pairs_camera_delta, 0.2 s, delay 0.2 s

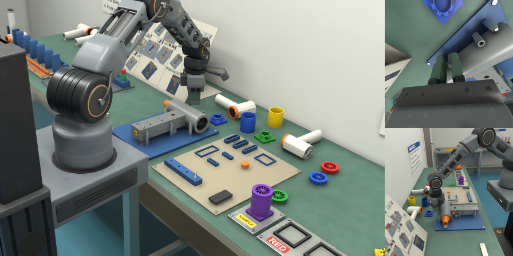R 5 -96 1667, -4 88 48, 8 48 -87, 14. Base. Camera 787, 4 -88 -48

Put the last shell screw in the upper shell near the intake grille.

position x=+1 y=-16 z=-9 rotation rx=+0.0 ry=+0.0 rz=+0.0
